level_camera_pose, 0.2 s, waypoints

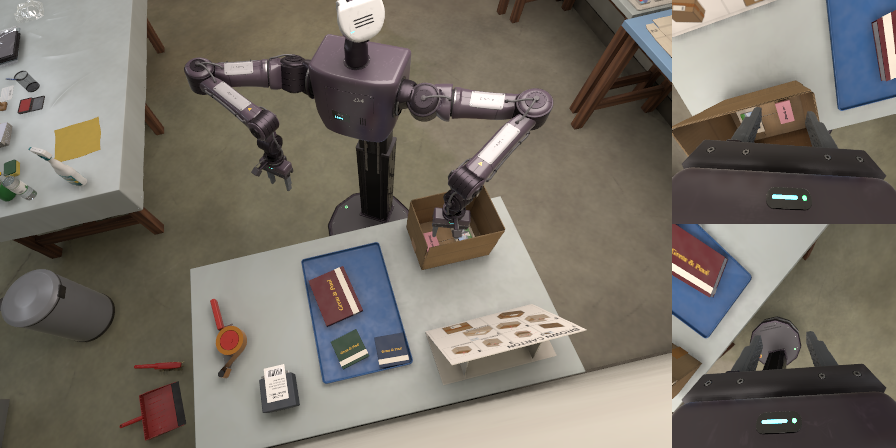R -326 1167 767, -5 99 -14, -86 3 51, 63. L 255 1204 549, -4 99 -11, -99 -2 14, 63. Base. Camera 1492, -9 89 45, 99 10 0
R419792442495599486414503551063 L564801387496599489401498514063 B500500500

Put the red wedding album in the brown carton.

R428792438497599485417506556079 L550800379494599491404497528077
